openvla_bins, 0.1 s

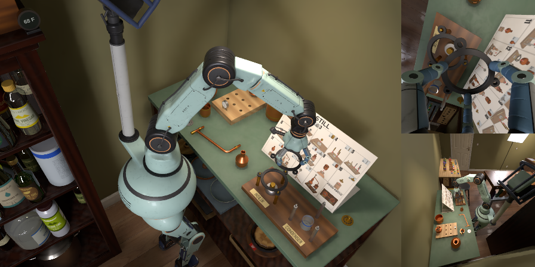R 355 94 1379, -1 64 76, 84 -41 36, 88, tips 0 -51 147, 45 26 146, -46 26 147. Base. Camera 2157, 0 -66 -75

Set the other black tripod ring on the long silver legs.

133 141 116 129 131 132 132 128 128 128 128 128 128 128 128 128 128 128 128
